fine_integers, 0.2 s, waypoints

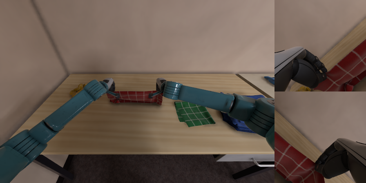R 665 -129 930, 37 0 -93, 93 0 37, 0, tips 14 45 122, 17 57 125, 4 54 123. L 665 155 929, 37 -1 -93, -93 0 -37, 0, tips 15 -43 122, 23 -55 125, 4 -54 123. Base. Head 0 40. Camera 165 0 1342, 77 0 -64, 0 -100 0
66519,-12931,92959,20100,20160,3954,0,1382,4506,12159,1729,5656,12539,387,5396,12340,66511,15473,92944,-20095,20183,-3974,0,1529,-4292,12167,2337,-5458,12498,419,-5392,12345,0,0,0,-13,6983

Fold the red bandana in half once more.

64536,-13136,90967,20123,19981,4031,0,1788,6365,11265,1926,3795,11736,467,4867,12085,64537,15575,90955,-19991,20080,-4135,0,1780,-6202,11277,1979,-3896,11767,452,-4844,12069,14,16,5,-7,6982
